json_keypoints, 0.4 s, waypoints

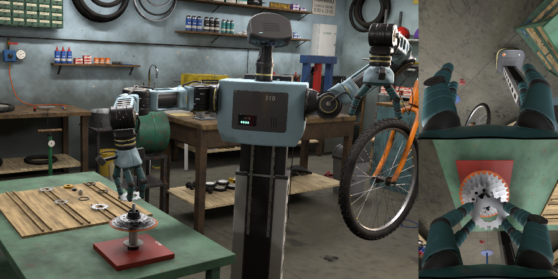R 566 -301 189, -10 9 -99, -67 -74 0, 48, tips 20 -32 131, 19 33 131, -19 33 131, -19 -33 131. L 353 369 444, 0 0 -100, 0 -100 0, 112, tips 19 66 131, 19 -66 131, -19 -66 131, -19 66 131. Base. Camera 1851 228 595, -96 -23 -17, -24 97 4
{"right": {"points": [577.9, -310.8, 307.7, 589.0, -275.5, 188.6, 543.2, -325.7, 188.8], "thumb": [19.5, -31.6, 130.9], "index": [18.6, 32.6, 131.3], "middle": [-18.6, 32.7, 131.1], "ring": [-18.6, -32.7, 131.4]}, "left": {"points": [353.2, 369.3, 563.8, 352.9, 303.4, 443.8, 353.0, 435.1, 443.8], "thumb": [18.6, 66.1, 131.1], "index": [18.6, -66.1, 131.0], "middle": [-18.6, -66.1, 131.0], "ring": [-18.6, 66.1, 131.1]}, "base": [0.0, 0.0, 0.000]}

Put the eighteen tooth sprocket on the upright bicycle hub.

{"right": {"points": [584.6, -300.8, 273.3, 591.0, -270.5, 154.3, 555.2, -310.0, 154.3], "thumb": [18.6, -18.4, 128.3], "index": [18.6, 11.8, 126.4], "middle": [-18.6, 11.0, 126.1], "ring": [-18.6, -10.7, 126.4]}, "left": {"points": [353.1, 369.1, 563.9, 352.9, 303.1, 444.0, 352.9, 434.8, 443.8]}, "base": [0.1, 0.0, 0.000]}
